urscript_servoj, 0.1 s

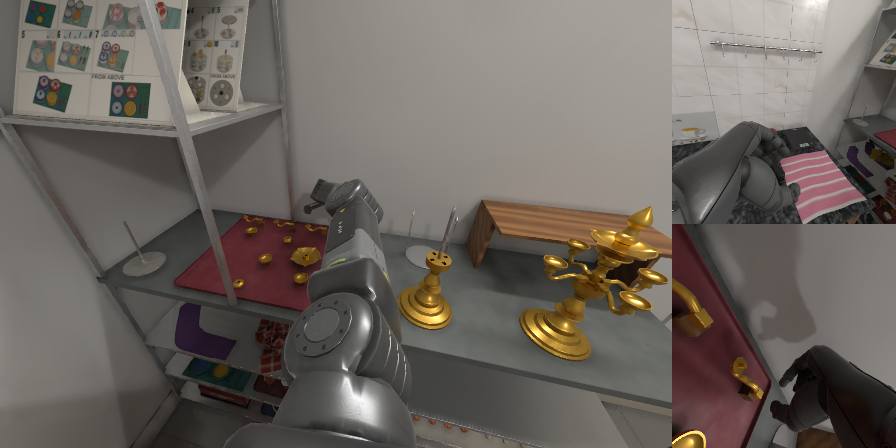R joints 64 90 -102 32 69 -63 42, 30 -909 80, -61 6 -79, -9 -100 -1, 11, tips 15 28 124, 15 65 125, 6 44 75, -10 40 66, -22 39 60. L joints 81 113 -57 125 140 -51 13, 301 317 365, 8 -70 -71, -98 10 -20, 40, tips 15 -20 124, 21 -74 125, 4 -74 125, -12 -75 122, -27 -77 109. Torso joints 322. Base. Head -82 32. Camera 11 -90 585, 11 -84 -53, -99 -14 2
servoj([1.1105, 1.5622, -1.7746, 0.5650, 1.2102, -1.1048, 0.7383]) # right
rq_move(226) # right
set_thumb([0.015, 0.028, 0.124]) # right
set_index([0.015, 0.065, 0.125]) # right
set_middle([0.006, 0.044, 0.075]) # right
set_ring([-0.010, 0.040, 0.066]) # right
set_little([-0.022, 0.039, 0.060]) # right
servoj([1.4085, 1.9786, -1.0014, 2.1746, 2.4466, -0.8946, 0.2234]) # left
rq_move(150) # left
set_thumb([0.015, -0.020, 0.124]) # left
set_index([0.021, -0.074, 0.125]) # left
set_middle([0.004, -0.074, 0.125]) # left
set_ring([-0.012, -0.075, 0.122]) # left
set_little([-0.027, -0.077, 0.109]) # left
set_torso([0.322])
set_base([0.000, 0.000, 0.0000])
set_head([-1.4325, 0.5541])

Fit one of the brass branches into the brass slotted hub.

servoj([1.0610, 1.5495, -1.8094, 0.5795, 1.2479, -1.0660, 0.7855]) # right
rq_move(225) # right
set_index([0.015, 0.065, 0.126]) # right
set_ring([-0.010, 0.040, 0.067]) # right
set_little([-0.021, 0.040, 0.059]) # right
set_thumb([0.015, -0.019, 0.124]) # left
set_base([0.000, 0.000, -0.0001])
